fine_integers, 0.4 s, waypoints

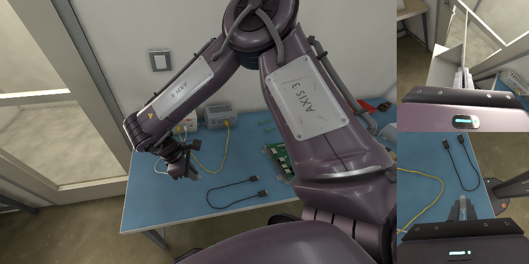R 370 -129 108, -26 -39 -88, -89 46 6, 15. L 438 570 379, 78 -3 -63, 25 -91 34, 3. Base. Head -25 46. Camera 128 -30 599, 63 -29 -72, -42 -91 0
36980,-12889,10763,14106,-22847,2744,1470,43778,56981,37877,26051,5550,12285,272,0,0,0,-4352,8019

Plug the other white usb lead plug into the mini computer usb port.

40559,-18435,16314,20404,-19850,3287,0,43714,57060,37916,26016,5565,12296,21,2,-1,0,-4350,8018
